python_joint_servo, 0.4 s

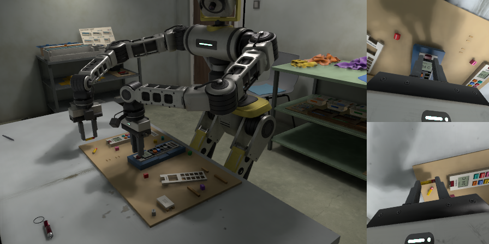R joints 80 30 -94 69 -95 78 -49, 544 -191 772, 1 0 -100, -100 2 -1, 36. L joints 70 19 -82 83 -109 90 66, 467 51 776, -1 1 -100, 4 -100 -1, 24. Torso joints 338. Base. Camera 895 872 1250, -56 -74 -38, -79 61 -2
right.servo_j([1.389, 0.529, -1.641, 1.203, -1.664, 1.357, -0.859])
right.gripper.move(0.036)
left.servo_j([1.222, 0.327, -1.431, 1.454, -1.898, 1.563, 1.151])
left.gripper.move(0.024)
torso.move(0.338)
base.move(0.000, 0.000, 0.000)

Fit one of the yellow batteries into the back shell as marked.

right.servo_j([1.411, 0.530, -1.650, 1.490, -1.699, 1.405, -0.200])
right.gripper.move(0.025)
left.servo_j([1.190, 0.577, -1.408, 1.746, -1.890, 1.584, 1.272])
